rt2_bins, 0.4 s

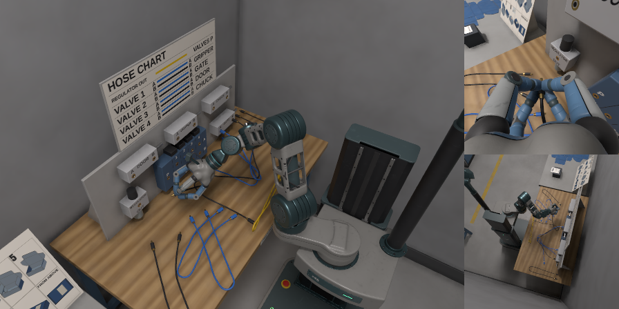R 205 -556 186, 67 -46 -59, -74 -34 -57, 8, tips 0 -10 151, 10 0 151, 0 16 154, -17 0 154. Base. Camera 792 41 1146, -62 -39 -69, -54 84 1

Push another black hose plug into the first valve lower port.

0 86 111 128 129 129 73 255 128 128 128 128 128 128 128 128 128 128 128 128 128 128 128
